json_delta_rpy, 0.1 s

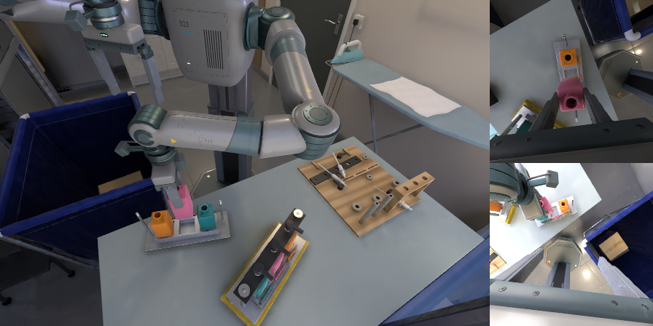R 439 -57 471, 0 0 -100, 0 -100 0, 128. L 572 89 240, -1 1 -100, -88 -47 0, 53. Base. Camera 865 381 789, -64 -20 -74, -30 95 1

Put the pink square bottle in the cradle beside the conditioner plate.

{"left": {"position": {"x": -0.3, "y": -0.1, "z": -18.4}, "grip": 0.38}}
